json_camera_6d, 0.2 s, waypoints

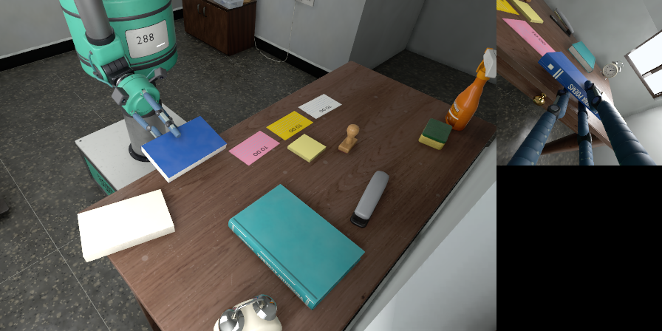R -185 -69 829, 66 70 -27, 23 -53 -81, 34. Camera 606, 5 -70 -71
{"arm": {"position": [-0.185, -0.069, 0.829], "rotation": [0.718, -0.471, 0.513, 0.231, -0.534, -0.814], "gripper": 0.034}}

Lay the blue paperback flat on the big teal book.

{"arm": {"position": [-0.155, -0.071, 0.789], "rotation": [0.718, -0.470, 0.514, 0.301, -0.455, -0.838], "gripper": 0.000}}
